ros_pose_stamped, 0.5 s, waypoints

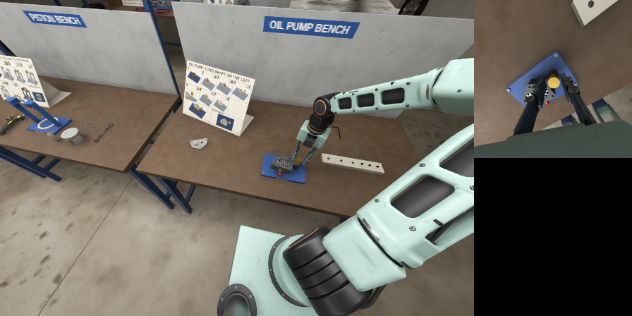R 457 -36 87, -1 -1 -100, -35 -94 1, 36. Base. Camera -10 151 671, 56 13 -82, 22 -98 0
pose: {position: {x: 0.4571, y: -0.0361, z: 0.0866}, orientation: {x: 0.984, y: -0.177, z: -0.002, w: 0.003}}
gripper: {position: 0.0362}
base: {forward: 0.0000, left: 0.0000, turn_left: 0.000}

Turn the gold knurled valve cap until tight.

pose: {position: {x: 0.4575, y: -0.0362, z: 0.0860}, orientation: {x: 0.989, y: 0.146, z: -0.003, w: 0.001}}
gripper: {position: 0.0003}
